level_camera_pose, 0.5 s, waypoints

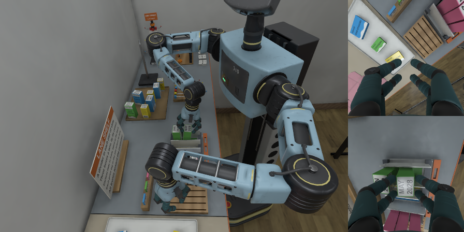R -19 735 663, -18 98 1, 98 18 -7, 37, tips 19 -27 130, 19 26 130, -19 27 131, -19 -27 131. L -77 639 277, 0 100 0, 75 0 66, 17, tips 19 16 131, 19 -16 131, -19 -17 131, -19 16 131. Base. Camera 1656, -8 70 71, 99 12 0
R495684416482598501598518493037t500500500i500500500m500500500r500500500 L481660319500600500575500566017t500500500i500500500m500500500r500500500 B500500500

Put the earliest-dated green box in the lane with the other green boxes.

R482675425485599501593515466041t500498501i500502501m500501500r500498500 Lm500501500r500499500
